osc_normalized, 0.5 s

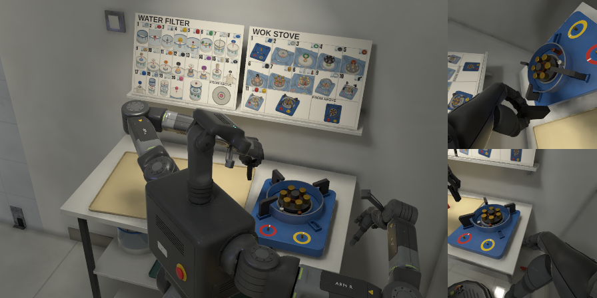R 478 -136 200, -35 35 -87, 83 55 -11, 96, tips 15 -12 123, 21 106 124, 4 106 125, -13 107 122, -28 104 102. L 419 325 212, 24 40 -88, -85 52 0, 9, tips 15 -35 124, 23 -59 125, 6 -59 125, -11 -43 56, -22 -42 51. Base. Camera -543 -887 1309, 48 68 -56, 82 -57 0

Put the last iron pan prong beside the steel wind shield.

[0.004, -0.005, -0.003, 0.000, 0.000, 0.000, -1.00, 0.000, 0.000, 0.000, 0.000, 0.000, 0.000, 0.000, 0.000, 0.000, 0.000, 0.000, 0.000, 0.000, 0.000, 0.000, 0.279, -0.690, 0.043, -0.005, 0.008, 0.238, 1.00, 0.000, 0.000, 0.000, 0.000, 0.000, 0.000, 0.000, 0.000, 0.000, 0.000, 0.000, 0.000, 0.000, 0.000, 0.000, 0.000, 0.000, 0.000]
